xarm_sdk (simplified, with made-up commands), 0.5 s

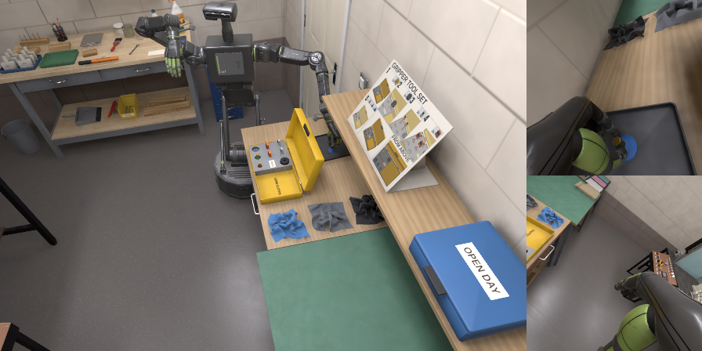R 406 -212 505, 0 0 -100, 100 0 0, 96, tips 15 -12 123, 21 106 124, 4 106 125, -13 107 122, -28 104 102. L 525 584 43, 9 -10 -99, -76 -65 -1, 7, tips 15 -30 124, 16 -60 126, 6 -43 74, -10 -40 66, -21 -39 60. Base. Camera 2005 266 1397, -68 -4 -73, 0 100 -6
right.set_servo_cartesian([406.0, -211.9, 505.1, -179.8, 0.0, 90.0])
right.set_gripper_position(850)
right.move_thumb(15.0, -12.0, 123.1)
right.move_index(21.1, 105.6, 124.2)
right.move_middle(4.0, 106.3, 125.3)
right.move_ring(-12.5, 106.7, 121.6)
right.move_little(-28.1, 104.4, 102.2)
left.set_servo_cartesian([524.6, 583.7, 42.9, -179.7, -8.0, -49.3])
left.set_gripper_position(59)
left.move_thumb(15.0, -30.1, 124.0)
left.move_index(15.9, -59.9, 125.7)
left.move_middle(6.0, -43.4, 74.2)
left.move_ring(-9.8, -40.0, 65.7)
left.move_little(-21.2, -38.7, 59.7)
base.move(0.0, 0.0, 0.0)

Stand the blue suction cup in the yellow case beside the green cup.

right.set_servo_cartesian([405.9, -211.8, 505.1, -179.8, -0.1, 90.0])
left.set_servo_cartesian([524.6, 583.6, 42.7, -179.7, -8.0, -49.3])
left.set_gripper_position(0)
left.move_thumb(14.9, -36.5, 122.6)
left.move_index(16.8, -49.8, 123.5)
left.move_middle(6.0, -43.5, 73.2)
left.move_ring(-9.9, -40.0, 65.3)
left.move_little(-21.3, -39.7, 58.7)
